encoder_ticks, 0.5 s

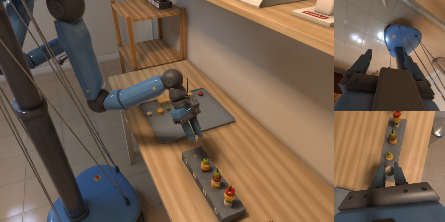R joints 49 0 119 -16 -93 -149, 309 -576 183, 5 -49 -87, -100 -10 -1, 26. L joints 4 -43 144 0 -102 -4, 180 223 132, 0 0 -100, 0 -100 0, 94. Torso joints 816. Base. Camera -166 -1077 816, 46 65 -60, 80 -60 -4
2607,2045,3400,1861,988,350,26,2090,1563,3688,2048,893,2006,94,816,0,0,2048

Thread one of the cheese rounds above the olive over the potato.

2660,2121,3293,1885,1030,312,24,2095,1562,3688,2048,894,2001,94,816,0,0,2048
